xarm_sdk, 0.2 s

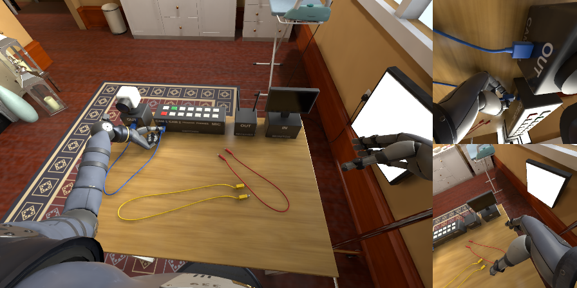R 419 -243 1066, 15 71 -69, 82 -48 -31, 96, tips 15 -12 123, 21 106 124, 4 106 125, -13 107 122, -28 104 102. L 601 342 801, 74 -66 -11, 12 -3 99, 0, tips 12 -38 123, 16 -58 126, 7 -45 63, -10 -43 56, -22 -42 51. Base. Head 12 53. Camera 140 -14 1409, 58 15 -80, 21 -98 -2
right.set_servo_cartesian([418.5, -242.9, 1065.8, -155.9, -40.9, 43.3])
right.set_gripper_position(850)
right.move_thumb(15.0, -12.0, 123.1)
right.move_index(21.1, 105.7, 124.2)
right.move_middle(4.0, 106.3, 125.3)
right.move_ring(-12.5, 106.7, 121.6)
right.move_little(-28.1, 104.4, 102.2)
left.set_servo_cartesian([601.1, 342.2, 801.4, 96.6, 3.4, 48.5])
left.set_gripper_position(0)
left.move_thumb(11.8, -38.0, 123.5)
left.move_index(15.7, -58.0, 125.8)
left.move_middle(6.8, -45.3, 62.8)
left.move_ring(-10.0, -43.1, 56.1)
left.move_little(-21.9, -42.3, 50.9)
base.move(0.0, 0.0, 0.0)
head.move(12.4, 53.1)

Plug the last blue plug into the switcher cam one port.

right.set_servo_cartesian([419.9, -243.4, 1065.4, -156.0, -40.8, 43.4])
right.move_thumb(14.9, -12.0, 123.1)
left.set_servo_cartesian([613.2, 343.7, 806.6, 96.1, 2.9, 48.8])
left.move_thumb(18.2, -65.4, 111.1)
left.move_index(21.8, -27.4, 110.8)
left.move_middle(6.8, -44.9, 62.9)
left.move_ring(-10.1, -43.0, 56.0)
left.move_little(-21.4, -41.9, 51.2)
